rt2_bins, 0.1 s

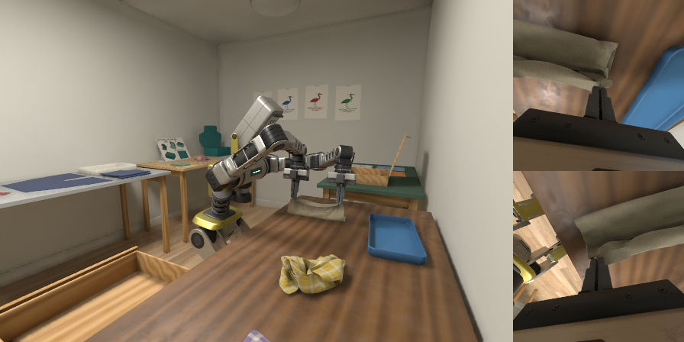R 297 19 892, -1 -22 -97, 100 -2 -1, 2. L 501 18 892, -1 -22 -98, 100 -1 -1, 2. Base. Camera 669 -1086 1203, -45 88 -17, 89 46 0

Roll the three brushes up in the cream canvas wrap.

0 128 132 128 126 128 128 248 128 132 128 126 128 128 248 128 128 128
